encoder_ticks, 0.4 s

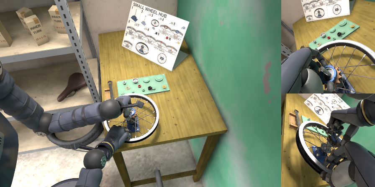R joints 26 12 -69 98 12 -42 19, 410 161 77, 18 28 -94, 51 79 34, 9, tips 15 34 124, 21 57 126, 4 58 125, -12 59 122, -28 54 109. L joints 6 2 -13 110 -37 -104 85, 474 261 101, 19 -1 -98, -15 -99 -2, 23, tips 17 -21 107, 17 -73 108, 6 -45 63, -10 -43 56, -22 -41 51. Torso joints 778. Base. Camera 475 -289 897, 6 63 -77, 98 -17 -6
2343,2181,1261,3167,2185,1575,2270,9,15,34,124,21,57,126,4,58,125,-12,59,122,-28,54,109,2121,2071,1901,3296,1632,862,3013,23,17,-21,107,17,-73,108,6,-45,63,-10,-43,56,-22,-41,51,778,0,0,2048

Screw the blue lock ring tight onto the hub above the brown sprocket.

2342,2180,1262,3166,2184,1575,2270,0,17,54,116,20,44,120,4,52,122,-12,55,120,-28,54,109,2121,2069,1898,3282,1623,866,3022,8,17,-34,102,19,-60,103,6,-45,63,-11,-42,56,-21,-41,52,778,0,0,2048
